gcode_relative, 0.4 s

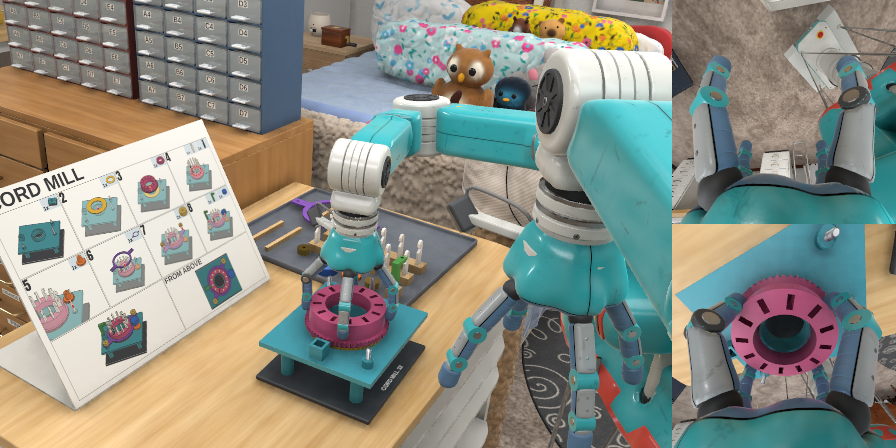R 398 -257 832, 1 -1 -100, -98 22 -1, 102, tips 0 -58 124, 59 0 124, 0 58 124, -56 0 124. L 304 160 1045, 0 0 -100, 0 -100 0, 126, tips 0 73 123, 73 0 123, 0 -73 123, -73 0 123. Base. Camera 520 581 1380, -10 -89 -44, -99 9 5

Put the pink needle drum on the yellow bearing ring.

T1 G91 G1 X-0.3 Y0.3 Z-1.9 A0.0 B0.0 C0.0 S91.0
T1 M100 (thumb) 0.0 -12.9 0.7
T1 M100 (index) 27.0 1.5 -1.3
T1 M100 (middle) 1.0 15.5 1.8
T1 M100 (ring) -28.1 1.5 0.2
